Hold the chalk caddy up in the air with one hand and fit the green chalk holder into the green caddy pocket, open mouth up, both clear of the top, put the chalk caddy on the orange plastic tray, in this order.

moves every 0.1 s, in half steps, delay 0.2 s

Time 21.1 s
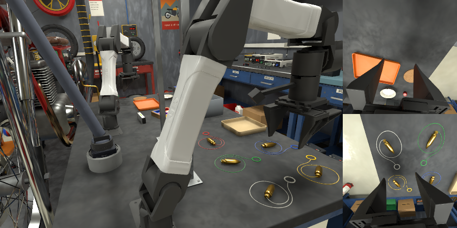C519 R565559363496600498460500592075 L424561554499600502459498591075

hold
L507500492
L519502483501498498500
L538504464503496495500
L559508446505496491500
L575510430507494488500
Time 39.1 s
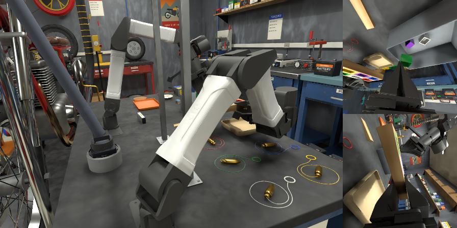C519 R558558438462500592509400503022 L530554478545588484542495590001

L505438384498552499500
L504454381497552501500
L509474380498554504500
L514490380498554504500
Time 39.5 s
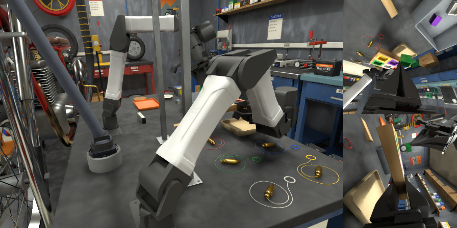C519 R558558438462500592509400503022 L531542456538587469570495572001

L522502389498552504500
L524508399498546504500
L521514425500532504500
L511520456501518503500
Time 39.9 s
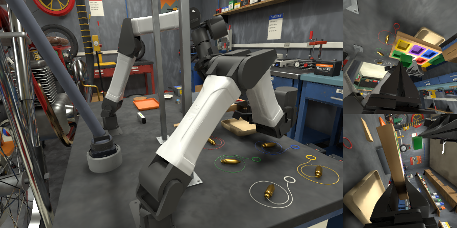C519 R558558438462500592509400503022 L535541435524587458589497545001

L503520479
L501514489499504502500
hold
hold
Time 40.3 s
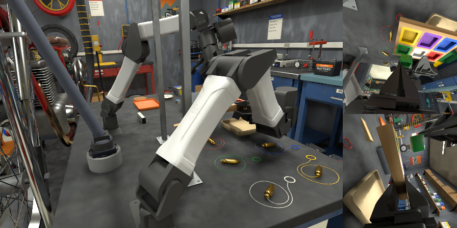C519 R558558438462500592509400503022 L537544430520588456592498539001

L498502495
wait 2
L497506496
L497508494
L497510494497504501500
L496508491
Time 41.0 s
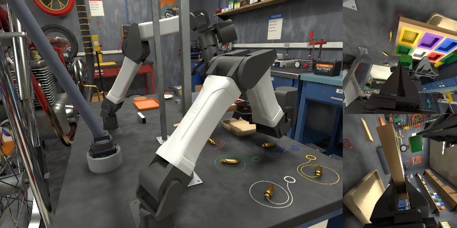C519 R558558438462500592509400503022 L537545429520588456592498538001

L497508489498504499500
L497506494
L497500496
L499500497
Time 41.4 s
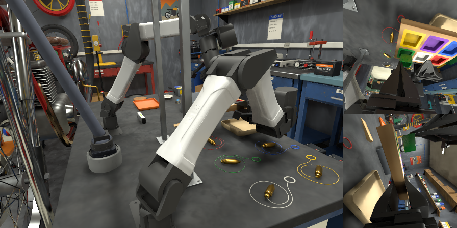C519 R558558438462500592509400503022 L536548428518588456593500537001

hold
hold
hold
hold
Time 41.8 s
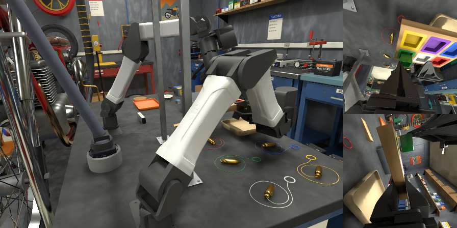C519 R558558438462500592509400503022 L536549428518588456593499537001

hold
L499498497
L498500499
L497504496
L498504495
L501504498
L500504496
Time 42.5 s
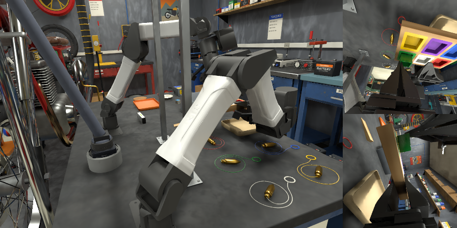C519 R558558438462500592509400503022 L536550428518588456593500537001

L499506497
L501508498
L501506498
L499504497
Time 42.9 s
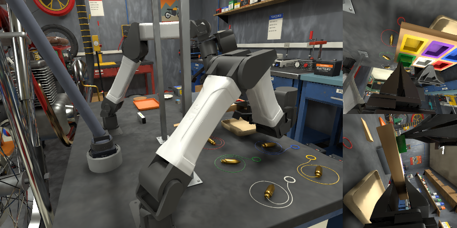C519 R558558438462500592509400503022 L536552428518588456593499537001

hold
hold
hold
L499496497499502497512
hold
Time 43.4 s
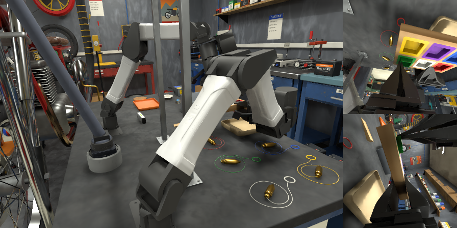C519 R558558438462500592509400503022 L536553428518588456593499537001

hold
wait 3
L501484498
L503474499498500499512
L502470505
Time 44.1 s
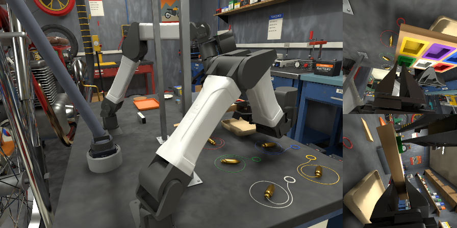C519 R558558438462500592509400503022 L536553428518588456593499536013

L502478517496502498536
L499498543492502498500
L496506562489500496529
L493504558489500494500
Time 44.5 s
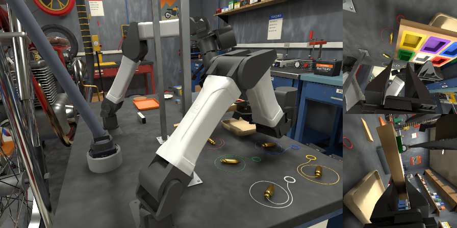C519 R558558438462500592509400503022 L537549430519587454593499536057

L495496538492500493500
L499494518
L500496509496500498500
hold
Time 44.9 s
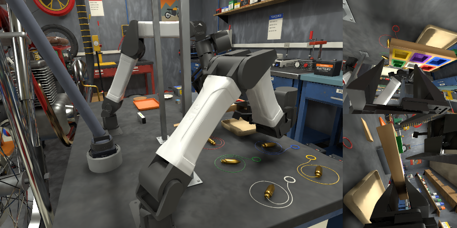C519 R558558438462500592509400503022 L536550440521584449593498536075

L498496504
hold
hold
hold
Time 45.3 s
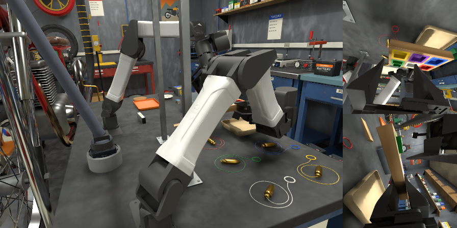C519 R558558438462500592509400503022 L536550440521583449593499536075

L501500503
L500504504
L498510504
L498514504497502496500
L499516502
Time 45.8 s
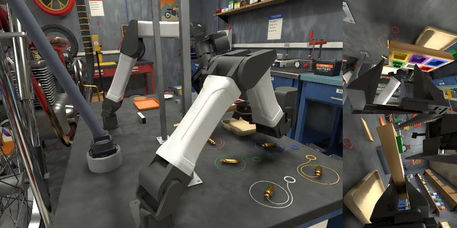C519 R558558438462500592509400503022 L536551441521583449593499536075

L499516502
L500512500
L500508500
hold
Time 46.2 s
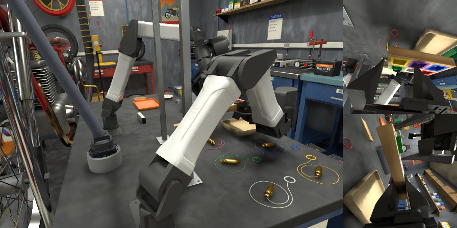C519 R558558438462500592509400503022 L535555441521583448593498536075

hold
hold
L499494502498500499460
L499494502498500499460
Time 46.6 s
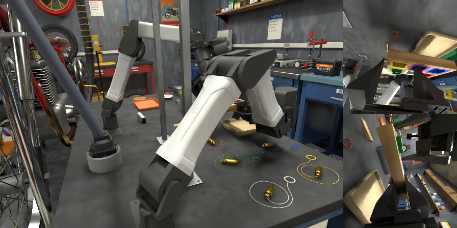C519 R558558438462500592509400503022 L535556441521583448593498536075

L500494500499500497460
L500494500499500497490
L501496503498500499490
L500496500498500499490
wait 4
R501500503499500502540
R501500503499500502540
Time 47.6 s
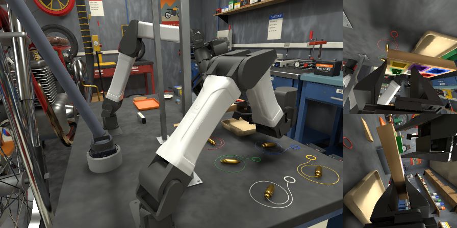C519 R557558438462500592509400503022 L535556441521583448593498536060

R500500504499500502536 L500494500
hold
L503494499499500497500
hold
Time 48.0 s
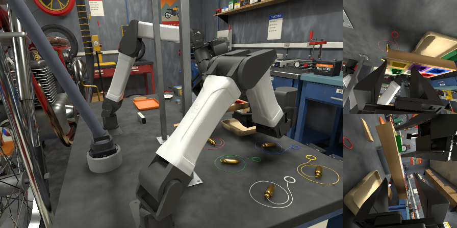C519 R557558438462500592509400504066 L535556441521583448593499536060

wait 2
R507500492
R513500477 L506492501
R513500464 L503486511498500492500
R514500453 L501480523497498489500
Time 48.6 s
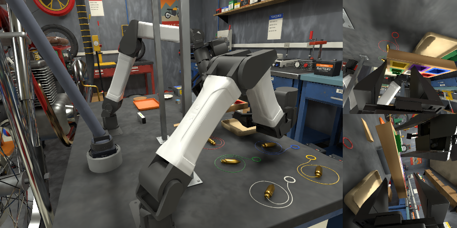C519 R558558437461500592509400503066 L534557442520583448593500536060

R513498455 L487470545498488487500
R512496466 L473458562499476486500
R507494479501500498500 L457452579499468486500
L449454584499462486500
